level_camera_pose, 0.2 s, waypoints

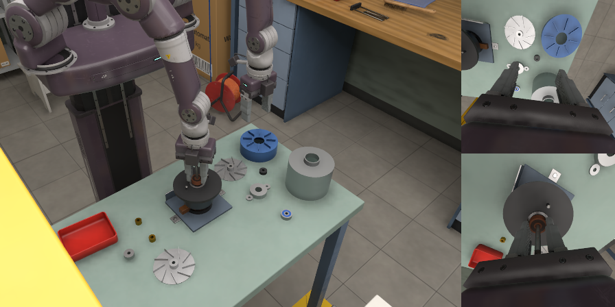R -79 765 777, -1 100 -1, 98 1 -20, 29. L 84 675 954, 0 100 0, 77 0 64, 68. Base. Camera 886, 1 66 75, 100 -2 0
R480691444499600499598501480029 L521669489500600500577500564068 B500500500

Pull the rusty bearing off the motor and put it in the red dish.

R480691445499600500598501481034
